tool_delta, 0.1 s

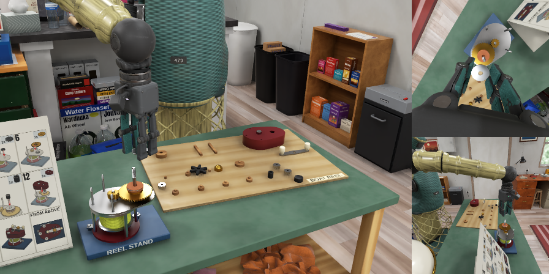R -139 411 831, 0 100 0, -77 0 64, 35. Camera 631, 1 42 91, 100 -2 0

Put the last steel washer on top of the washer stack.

R517504523500501500496
